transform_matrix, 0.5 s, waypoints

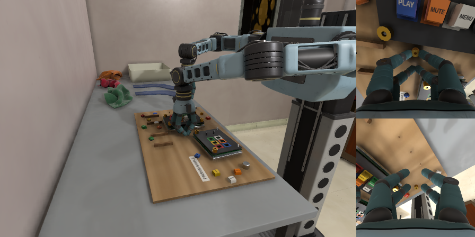R 382 -318 93, 0 0 -100, -62 -78 0, 22, tips 18 -19 131, 19 19 131, -19 19 131, -19 -19 131. L 467 -85 28, -1 6 -100, -99 -16 0, 10, tips 19 12 131, 19 -14 131, -19 -6 130, -19 5 130. Base. Camera 693 629 403, -25 -89 -39, -96 27 0
right matrix: 0.784 -0.621 -0.004 0.382 -0.621 -0.784 0.003 -0.318 -0.005 0.000 -1.000 0.093; gripper: 0.022; thumb: 0.018 -0.019 0.131; index: 0.019 0.019 0.131; middle: -0.019 0.019 0.131; ring: -0.019 -0.019 0.131
left matrix: 0.161 -0.987 -0.012 0.467 -0.985 -0.161 0.060 -0.085 -0.062 0.002 -0.998 0.028; gripper: 0.010; thumb: 0.019 0.012 0.131; index: 0.019 -0.014 0.131; middle: -0.019 -0.006 0.130; ring: -0.019 0.005 0.130
base: 0.000 0.000 0.000

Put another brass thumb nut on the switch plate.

right thumb: 0.018 -0.020 0.131
left matrix: 0.535 -0.844 -0.030 0.456 -0.843 -0.536 0.053 -0.081 -0.060 -0.003 -0.998 0.058; gripper: 0.000; thumb: 0.019 0.005 0.127; index: 0.019 0.001 0.126; middle: -0.019 0.005 0.125; ring: -0.019 -0.005 0.125
